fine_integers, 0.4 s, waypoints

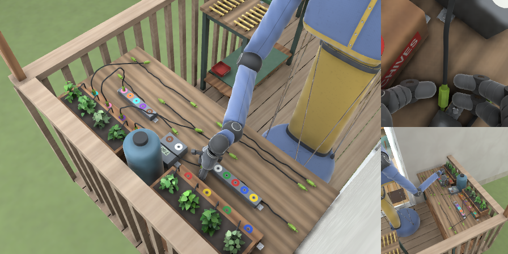R 811 -149 827, 7 -25 -97, -84 -53 8, 24, tips 0 -24 158, 15 22 160, -15 23 160. Base. Camera 1377 342 2195, -41 -41 -81, -70 71 0
81109,-14882,82671,25773,-14084,2680,2395,0,-2384,15845,1517,2248,15995,-1517,2274,16000,0,0,0

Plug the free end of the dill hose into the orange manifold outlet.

81188,-14931,82677,25692,-14160,2583,1267,0,-1863,15846,1517,1537,16000,-1517,1560,16001,1,-5,0
